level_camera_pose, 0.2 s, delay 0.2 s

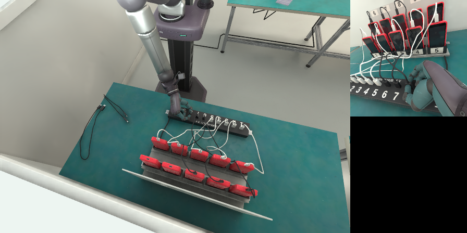R 38 713 364, 72 63 -28, -36 0 -93, 0, tips 18 35 107, 19 54 108, 6 45 63, -10 43 56, -21 42 49. Base. Camera 754, -5 89 45, 100 6 0
R510678341572563472464500407000t500500500i500500500m500500500r500500500l500500500 B500500500

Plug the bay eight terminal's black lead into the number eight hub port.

R510678341573562472464500407007t500494502i499505500l500501500
